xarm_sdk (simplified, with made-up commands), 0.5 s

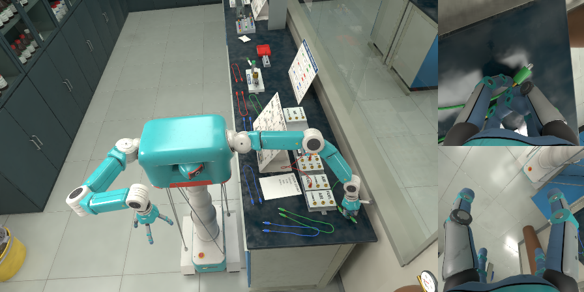R 401 -120 1186, 0 0 -100, 0 100 0, 126, tips 0 -73 123, 72 0 123, 0 72 123, -72 0 123. L 271 797 868, 28 12 -95, 87 39 30, 0, tips 0 -16 97, 5 0 121, 0 16 72, -11 0 123. Base. Camera 942 216 2226, -67 -4 -74, 4 100 -8
right.set_servo_cartesian([401.0, -119.9, 1186.2, -180.0, -0.1, -180.0])
right.set_gripper_position(850)
right.move_thumb(0.0, -72.6, 123.2)
right.move_index(72.4, 0.0, 123.3)
right.move_middle(0.0, 72.4, 123.3)
right.move_ring(-72.4, 0.0, 123.3)
left.set_servo_cartesian([270.5, 796.9, 868.1, 162.3, 0.3, 114.4])
left.set_gripper_position(0)
left.move_thumb(0.0, -16.4, 97.3)
left.move_index(5.0, 0.0, 120.9)
left.move_middle(0.0, 16.1, 72.2)
left.move_ring(-11.0, 0.0, 122.9)
base.move(0.0, 0.0, 0.0)

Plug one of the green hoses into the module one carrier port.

right.move_thumb(0.0, -72.5, 123.2)
left.set_servo_cartesian([270.0, 796.5, 864.6, 162.2, 0.3, 114.3])
left.move_thumb(0.0, -23.3, 85.2)
left.move_index(14.5, 0.0, 121.4)
left.move_middle(0.0, 17.5, 78.8)
left.move_ring(-19.0, 0.0, 122.4)
base.move(0.2, 0.0, 0.0)
